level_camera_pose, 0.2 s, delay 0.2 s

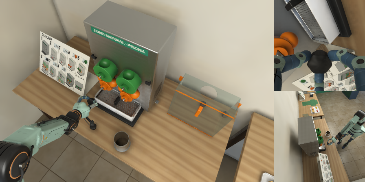R -249 939 517, 25 56 79, -94 33 6, 33, tips 0 -24 146, 21 13 146, -22 12 146. Base. Camera 1095, 2 84 54, 100 -2 0
R438735379525556579406533506033t500500500i500500500m500500500 B500500500

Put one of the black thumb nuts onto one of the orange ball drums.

R441731380534539586418557507019t500520491i475485485m527485485
